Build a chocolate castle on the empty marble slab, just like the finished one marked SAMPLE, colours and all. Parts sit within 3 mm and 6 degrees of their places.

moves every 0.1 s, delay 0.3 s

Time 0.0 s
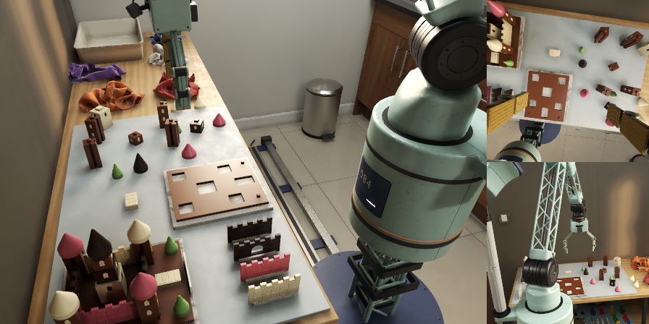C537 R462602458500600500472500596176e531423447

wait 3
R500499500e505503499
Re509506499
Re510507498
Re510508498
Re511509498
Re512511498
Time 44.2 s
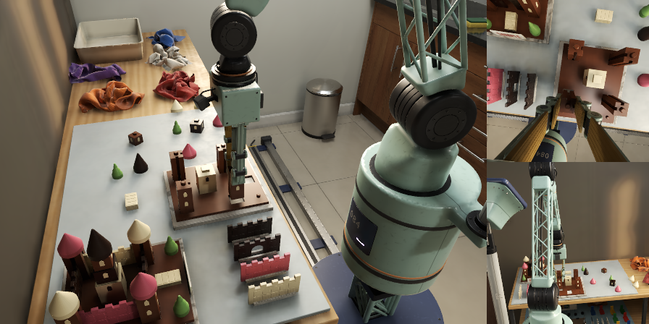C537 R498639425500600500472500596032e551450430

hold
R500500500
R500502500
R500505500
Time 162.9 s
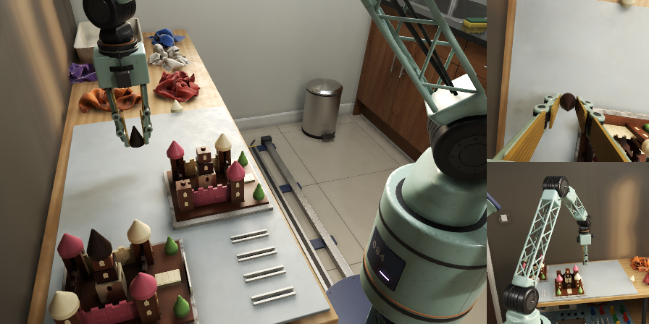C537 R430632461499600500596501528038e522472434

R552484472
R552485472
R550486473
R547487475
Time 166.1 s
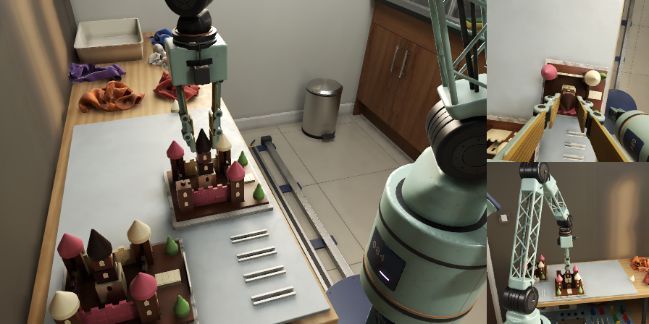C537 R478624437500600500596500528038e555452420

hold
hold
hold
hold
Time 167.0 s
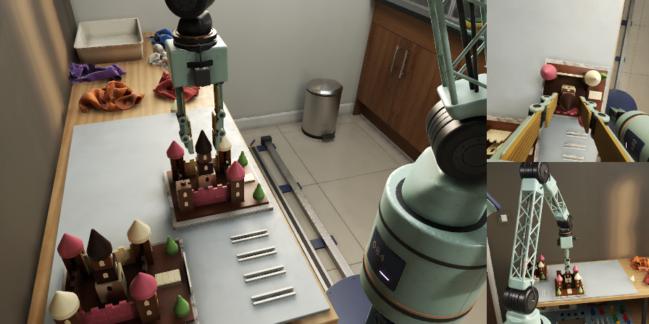C537 R478624437500600500596500528052e556451420

R490485533498500499500
R486497545497500499500
R484508553497500498500
R483514555497500499500
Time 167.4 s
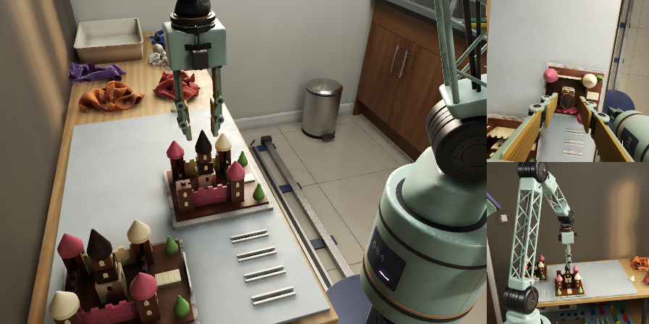C537 R476614442500600499596500528054e560450422

R483517556497500499500
R483517557497501499500
R482517556497501499500
R483518556497500499500
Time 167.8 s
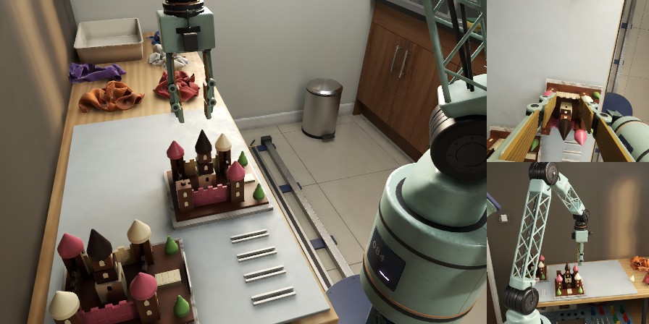C537 R469618465502600492596500528058e548458438

R483517556497500500500
R483518556497500500500
R484517556497500500500
R483518556497500500500
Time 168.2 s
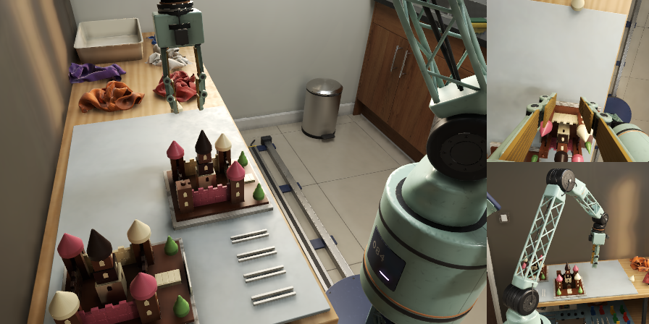C537 R461625489505599485596499528058e535470457

R483518556497501500500
R483518555497501499500
R483518556497500500500
R483518556497500500500
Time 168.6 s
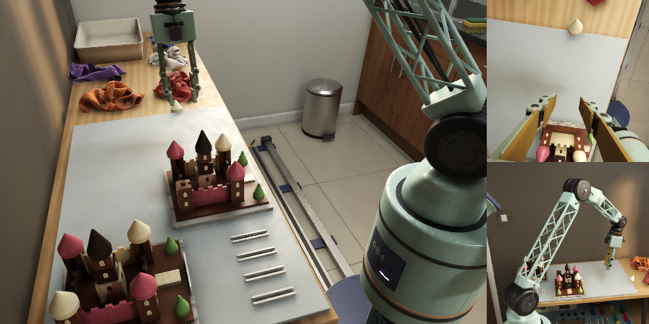C537 R453631514507597477596499528058e525487476

R483518555497501500500
R483519553498500500500
R486520546499500501500
R489521537500501501500
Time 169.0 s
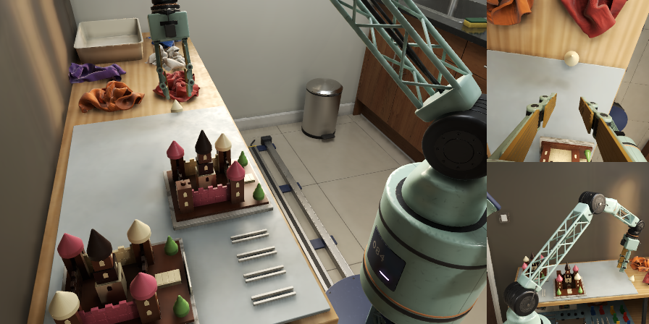C537 R446638538510595471596499528058e517509495

R493518523
R496515510501500501500
R499508502
hold
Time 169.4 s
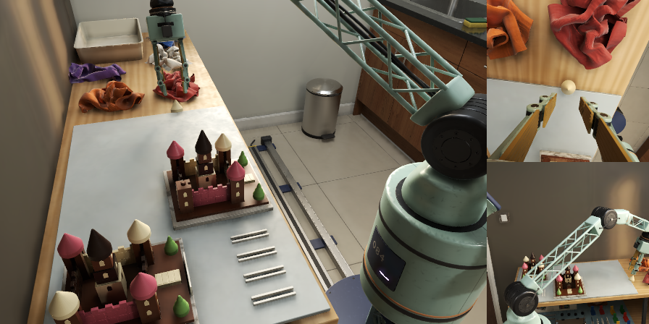C537 R440646556510594467596499528058e512529507

hold
hold
R499508499
R500515497
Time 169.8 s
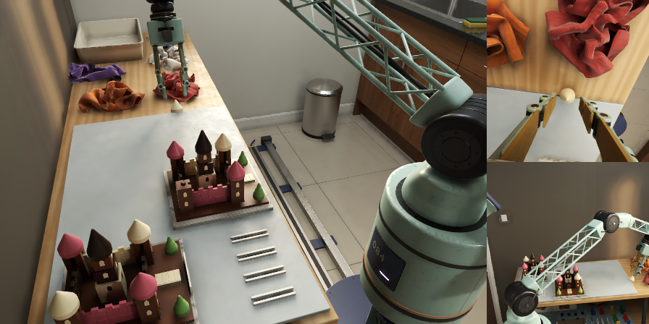C537 R439649557510594468596500528058e512530508

R501523493
R502524491
R501519494
R501511497
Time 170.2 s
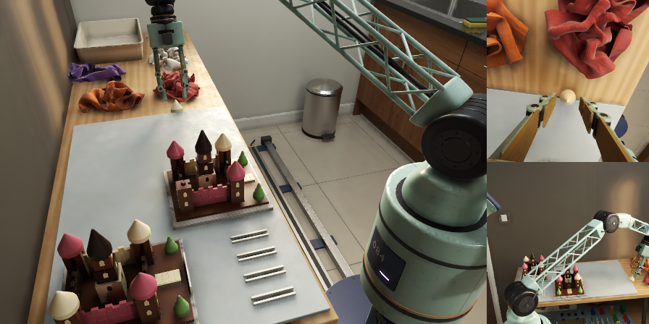C537 R439654556510594468596500528058e511531508

hold
R500501499
hold
R500500500500500500483
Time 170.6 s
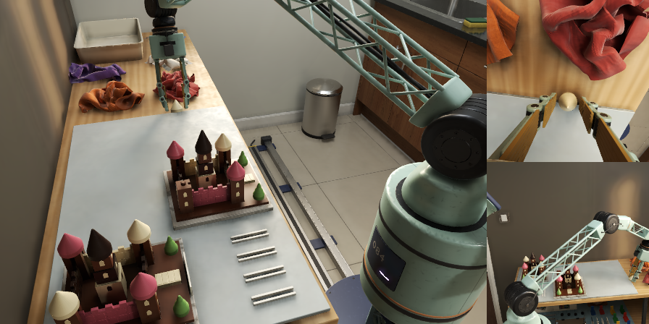C537 R440661554509594468596500528058e510532507

hold
hold
hold
hold
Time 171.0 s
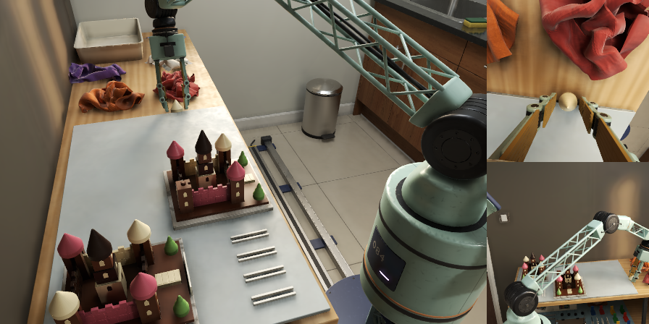C537 R440661554509594468596500528057e510531507

hold
hold
R500501500500500500497
hold
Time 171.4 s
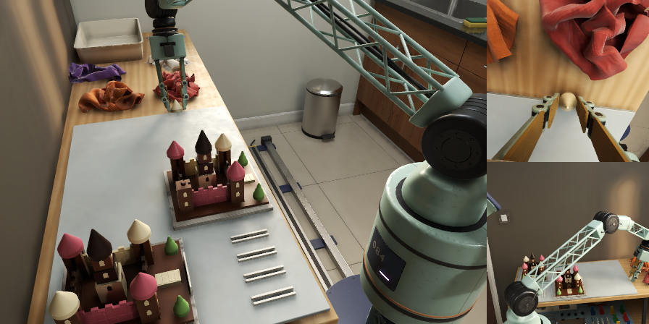C537 R440661554509594468596500528042e510531507

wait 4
R501493497
R502485491
R504478476501500501500
R506477461502500501500
R509476450503500500500
R510477446503500500500
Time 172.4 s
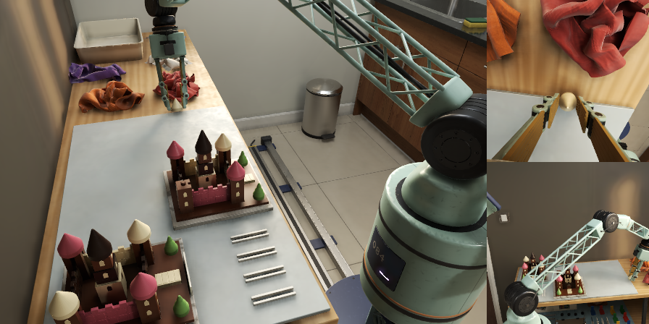C537 R441657551509594468596500528042e512524504

R510478444503500500500
R510478444503500500500
R510478444503500500500
R510478444503499500500
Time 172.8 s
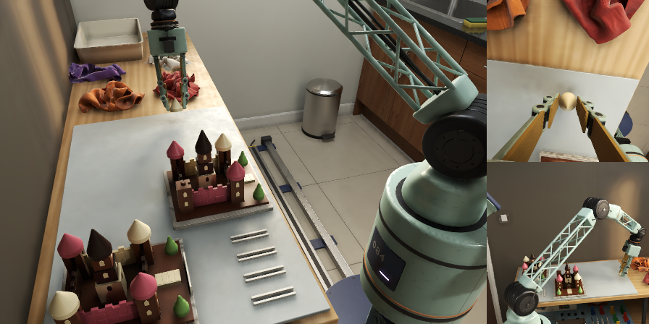C537 R445648529507596473596501527042e517501486

R510478444503499500500
R510479444503500500500
R510479444503500500500
R509479444503500500500
